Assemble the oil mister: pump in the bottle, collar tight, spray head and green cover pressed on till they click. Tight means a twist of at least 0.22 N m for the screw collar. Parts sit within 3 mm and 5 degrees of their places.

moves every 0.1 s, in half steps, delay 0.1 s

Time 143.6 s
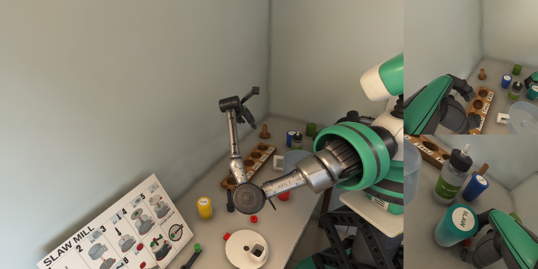C533 R634708500497600496433500574034t515522625i523571626m506571626r490540566l478538559e731673454 L536637465549587505510500401034t515477624i524429625m506429625r490460566l478461560e517648372

R501508498
R502508501
R500506500
R500506500
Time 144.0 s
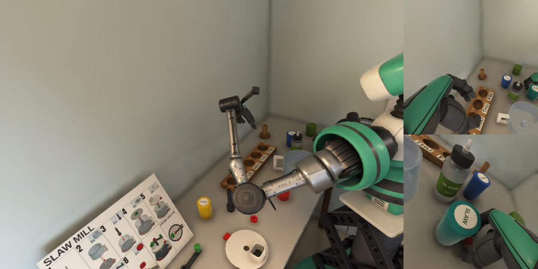C533 R634709500497600497433500574034t515522625i523571626m506571626r490540566l478538559e731673453 L536637465549587505510500401034t515477624i524429625m506429625r490460566l478461560e517648372

R500506500
R500500500
Rm500501500
hold
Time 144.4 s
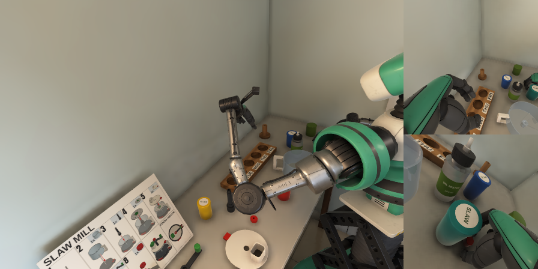C533 R634710499497600497433500574034t515522625i523571626m506571625r490540566l478538559e731673453 L536637465549587505510500401034t515477624i524429625m506429625r490460566l478461560e517648372

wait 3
R500498500t500502500i500498500
R500496500t500507500i500493500m500494500
R501494498t500513500i500487500m500488500
R503494500t500513500i500488500m500488500
Rt500505500i500493500m500495500
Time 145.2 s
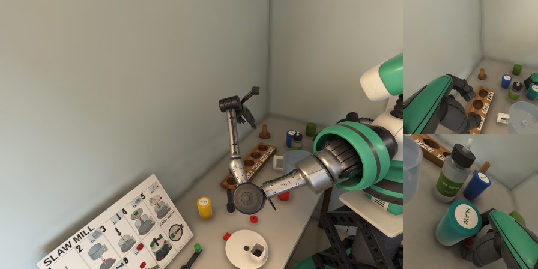C533 R634710499497600497433500574023t515528625i524565626m506566625r490540566l478538559e731673453 L536637465549587505510500401034t515477624i524429625m506429625r490460566l478461560e517648372

hold
Rt501508497i499495498m500496498r500500499l501501499
Rt502516494i499492497m499493497r500500497l501501498
Rl501501497
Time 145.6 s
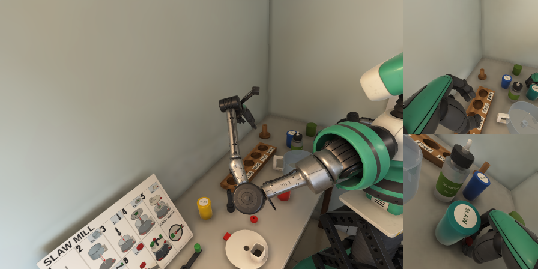C533 R634709499497600497433500574013t515532625i524559626m506561626r490540566l478539559e731673453 L536637465549587505510500401034t515477624i524429625m506429625r490460566l478461560e517648372

Ri499492497m500493497r500500497
Rt501513496r500500497l501500498
Rr500500497l500500498
R500496500r500500497l500500498
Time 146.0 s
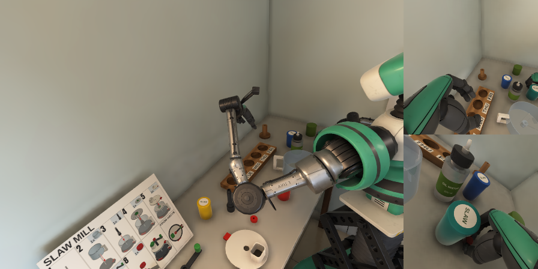C533 R634709499497600497433500574010t515534624i524558625m506561625r490540562l479540556e731673453 L536637465549587505510500401034t515477624i524429625m506429625r490460566l478461560e517648372

R500478500
R500456500t501515496m499492497r500501497l500501498
R501430498
R500412497
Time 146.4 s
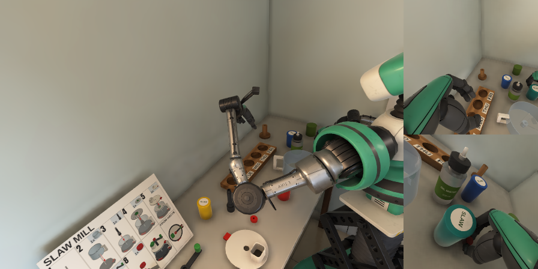C533 R634704500496600497433500574010t515534624i524557625m507561625r490540559l479540554e731672454 L536637465549587505510500401034t515477624i524429625m506429625r490460566l478461560e517648372

R498400499t502516495r500501498l500501498
R491398498500498500500t502518494i498492497m500491496
R477402498500496500500t502519493i497491497m500490496
R458410496500494500500r499501499
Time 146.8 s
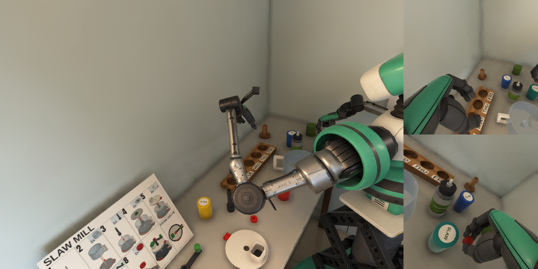C533 R633684499496600497433500574010t515534624i524557625m506560625r490541557l478541552e727669462 L536637465549587505510500401034t515477624i524429625m506429625r490460566l478461560e517648372

R433426493502490501500
R417444491503488500500
R407460488503488500500
R402472487503486502500t502517493r500501500
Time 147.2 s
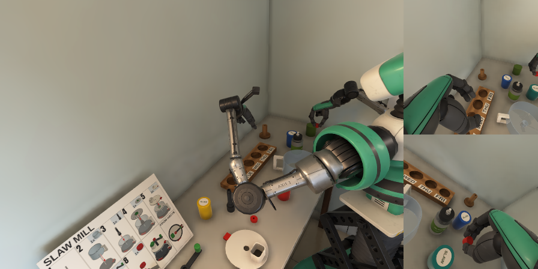C533 R620668498496600498428499569010t515535624i523558626m506561626r490542556l478541551e710667474 L536637465549587505510500401034t515477624i524429625m506429625r490460566l478461560e517648372

R408488489503486502500
R422506492503490502500
R454522495503494502500
R484530498t502519493m499490495
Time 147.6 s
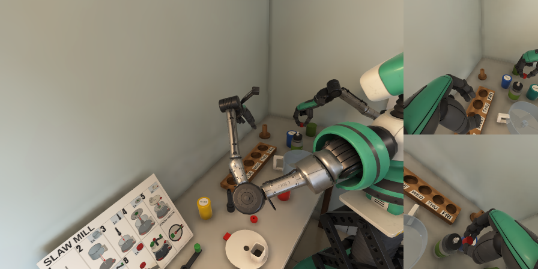C533 R600665496496600499422498562010t515534624i523558626m506560625r490543556l478541551e692665479 L536637465549587505510500401034t515477624i524429625m506429625r490460566l478461560e517648372

R498522499
R502508501
Ri499490496
hold
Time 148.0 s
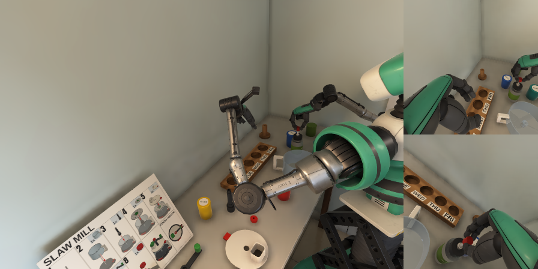C533 R598669496496600500421496561010t515534624i523558626m506560625r490543556l478541551e692667478 L536637465549587505510500401034t515477624i524429625m506429625r490460566l478461560e517648372

hold
R502504497
R504508495
R502508497498500499500
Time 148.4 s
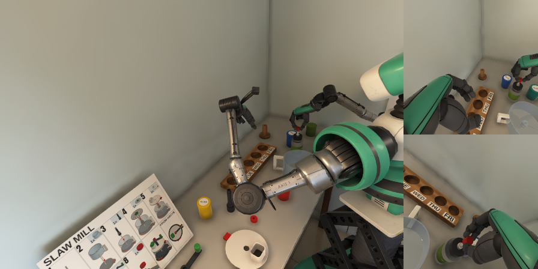C533 R598670496495600500421496561009t515534624i525557625m506560625r490543556l478541551e693667478 L536637465549587505510500401034t515477624i524429625m506429625r490460566l478461560e517648372

R501506498
R500506500
R500506503
R499506504
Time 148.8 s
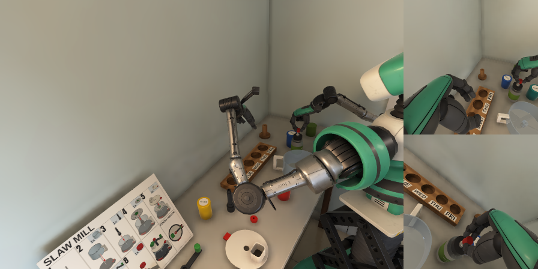C533 R599671495496600500421497561009t515534624i525557625m506560625r490543556l478541551e693668477 L536637465549587505510500401034t515477624i524429625m506429625r490460566l478461560e517648372

R499506504
R500506503
R500506503
R500498500
